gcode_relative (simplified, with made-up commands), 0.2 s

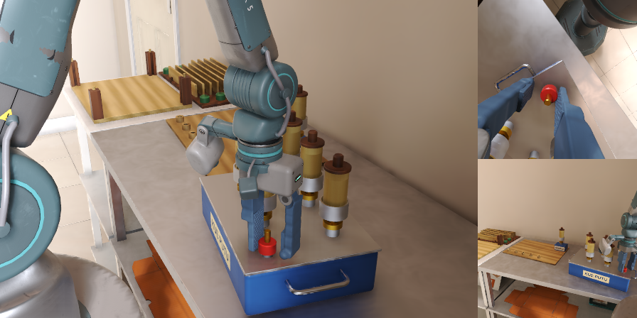R 332 232 110, 0 1 -100, -80 60 1, 41. Base. Camera 234 -446 572, 9 90 -43, 99 -10 -1

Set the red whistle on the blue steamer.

G91 G1 X-5.9 Y-4.1 Z-0.4 A-0.2 B-0.4 C21.2 S41.0
